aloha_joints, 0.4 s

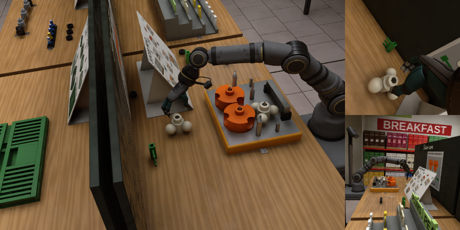R joints 6 37 -14 60 32 54 -40, 638 -82 100, -1 0 -100, 97 24 -1, 52, tips 13 7 105, 17 72 105, 3 72 105. Torso joints 396. Base. Camera 770 867 949, -9 -74 -67, -98 19 -8
[0.100, 0.641, -0.251, 1.047, 0.552, 0.949, -0.705, 0.65, 0.013, 0.007, 0.105, 0.017, 0.072, 0.105, 0.003, 0.072, 0.105, 0.396, 0.000, 0.000, 0.000]

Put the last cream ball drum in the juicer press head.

[0.099, 0.646, -0.245, 1.085, 0.560, 0.906, -0.720, 0.58, 0.013, 0.010, 0.105, 0.017, 0.068, 0.105, 0.003, 0.070, 0.105, 0.395, 0.000, 0.000, 0.000]
